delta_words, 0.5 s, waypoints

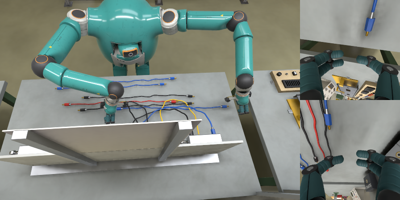R -196 839 318, -32 94 -10, 27 -1 -96, 27, tips 0 -23 129, 12 22 130, -12 22 130. L 531 868 382, 35 93 -15, -4 17 98, 27, tips 0 23 129, 12 -22 130, -12 -21 130. Base. Camera 931, 3 90 44, 100 -3 0

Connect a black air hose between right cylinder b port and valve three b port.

R left 29 down 34 away 7 cw 12 open 1t500500500i500500500m500500500 L right 5 down 4 ccw 1 open 1t500500500i500500500m500500500
